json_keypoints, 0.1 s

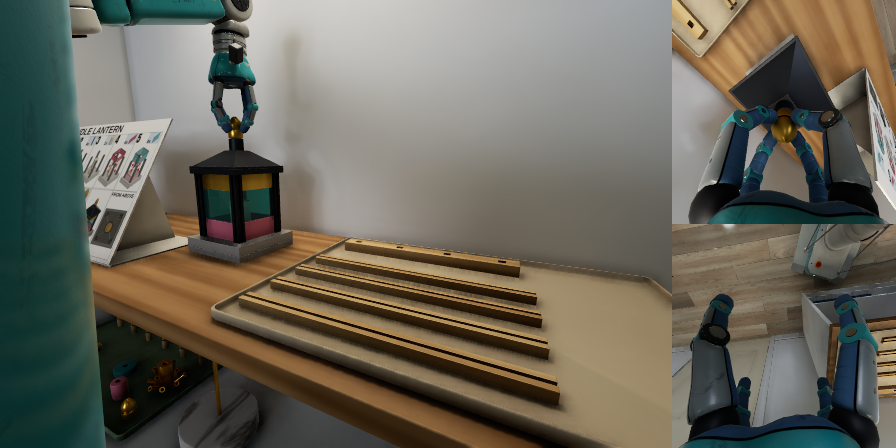R 354 -246 1051, 0 0 -100, 50 86 0, 126, tips 0 -73 123, 72 0 123, 0 72 123, -72 0 123. L 368 677 1048, 0 0 -100, -87 -50 0, 22, tips 0 19 123, 18 0 123, 0 -16 123, -17 0 123. Base. Head 51 12. Camera 136 73 986, 61 76 -21, 78 -63 0
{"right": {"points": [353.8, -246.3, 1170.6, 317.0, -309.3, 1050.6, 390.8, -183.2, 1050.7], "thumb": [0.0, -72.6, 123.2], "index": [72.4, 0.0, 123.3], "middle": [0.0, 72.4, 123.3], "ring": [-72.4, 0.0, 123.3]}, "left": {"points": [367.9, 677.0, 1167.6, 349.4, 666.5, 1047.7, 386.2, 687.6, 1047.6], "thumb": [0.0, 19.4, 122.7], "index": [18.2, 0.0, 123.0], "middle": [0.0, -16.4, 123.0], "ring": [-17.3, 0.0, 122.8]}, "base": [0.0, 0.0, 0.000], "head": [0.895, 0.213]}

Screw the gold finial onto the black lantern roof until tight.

{"right": {"points": [353.6, -246.4, 1170.6, 316.8, -309.4, 1050.5, 390.5, -183.3, 1050.6]}, "left": {"points": [368.8, 677.0, 1169.3, 349.0, 664.7, 1049.3, 388.1, 689.5, 1049.3], "thumb": [0.0, 22.4, 122.6], "index": [21.2, 0.0, 123.0], "middle": [0.0, -19.4, 123.0], "ring": [-20.3, 0.0, 122.8]}}
